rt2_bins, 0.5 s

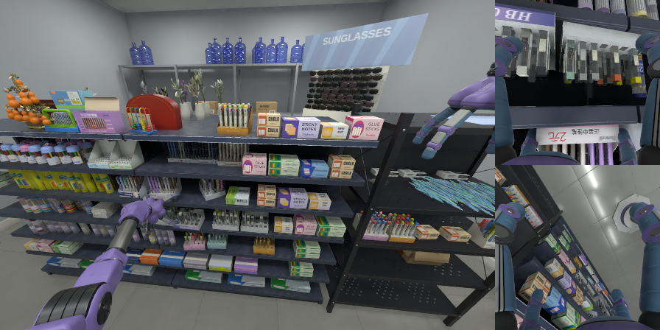R 432 -662 1404, 0 0 -100, 0 100 0, 195, tips 0 -110 179, 109 0 179, 0 109 179, -109 0 179. L 954 355 906, 79 -7 -61, -37 74 -56, 195, tips 0 116 174, 111 0 176, 3 -116 174, -120 4 173. Camera 111 -15 1562, 89 -15 -43, -16 -99 0

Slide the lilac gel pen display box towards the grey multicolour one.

0 128 128 128 128 128 128 0 128 128 128 128 128 128 128 128 128 128 128 128 117 87 128 127 127 120 0 128 128 128 128 128 128 128 128 128 128 128 128
